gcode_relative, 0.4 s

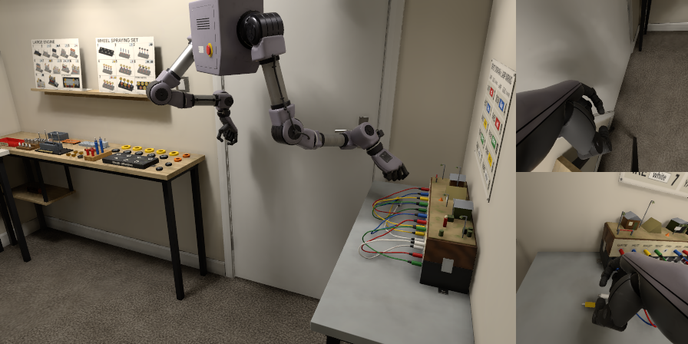R 502 -422 97, 39 9 -91, 12 -99 -5, 10, tips 15 29 108, 22 64 109, 5 43 74, -11 40 66, -27 38 59. L 89 280 137, -48 3 -88, -88 2 48, 11, tips 15 -28 108, 22 -64 110, 5 -44 74, -11 -40 66, -27 -38 59. Base. Camera -612 -1334 646, 45 82 -35, 87 -49 -3

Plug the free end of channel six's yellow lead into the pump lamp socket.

T1 G91 G1 X-23.7 Y-10.3 Z-49.9 A-0.1 B-0.2 C0.9 S10.3
T2 G91 G1 X0.0 Y0.0 Z0.0 A0.0 B0.0 C0.0 S10.7
